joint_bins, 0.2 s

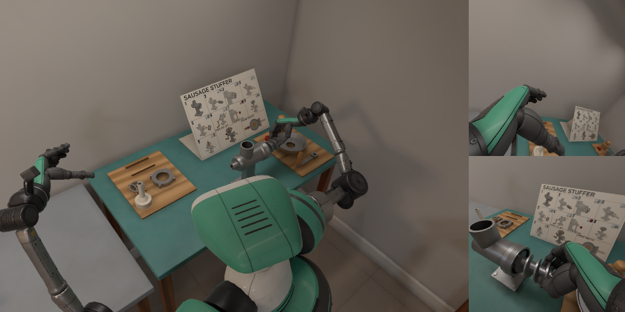R joints 137 116 -94 81 114 -88 -12, 347 -611 155, 8 53 -85, 99 -15 0, 15, tips 17 30 123, 20 64 125, 1 58 127, -13 54 121, -28 88 110. L joints 84 19 -6 90 -104 82 -129, 599 85 430, -9 -93 -34, -97 16 -18, 96, tips 15 12 123, 21 -106 124, 4 -106 125, -13 -107 122, -28 -104 102. Torso joints 134. Base. Camera -92 430 1070, 39 -64 -67, -83 -55 4

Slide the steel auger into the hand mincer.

128 128 128 131 129 129 131 1 128 128 128 128 128 128 128 128 128 128 128 128 128 128 128 128 128 128 128 128 128 128 255 128 128 128 128 128 128 128 128 128 128 128 128 128 128 128 128 128 128 128
